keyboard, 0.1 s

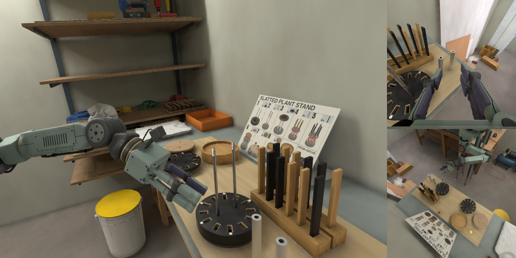R -23 264 387, 79 48 -39, -38 -12 -92, 40. Base. Camera 1272, -3 31 95, 100 9 0

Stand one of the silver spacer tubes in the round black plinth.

> d14 f5 w2 i2 j1
